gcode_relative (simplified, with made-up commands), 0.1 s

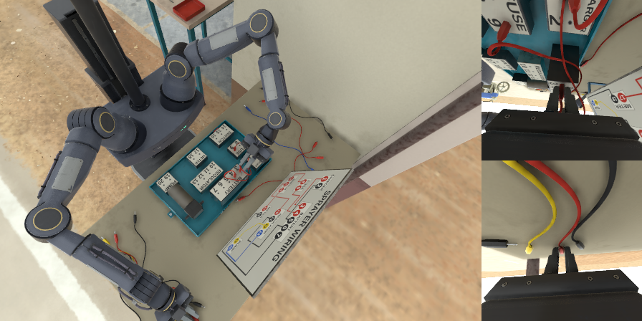R 738 -399 16, 73 3 -68, -3 100 0, 11. L 516 73 120, -1 -75 -66, 100 1 -2, 10. Base. Camera 689 -186 946, -22 31 -93, 73 68 5

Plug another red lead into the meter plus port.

T1 G91 G1 X0.0 Y0.0 Z0.0 A0.0 B0.0 C0.0 S0.0
T2 G91 G1 X0.0 Y0.0 Z0.0 A0.0 B0.0 C0.0 S0.1
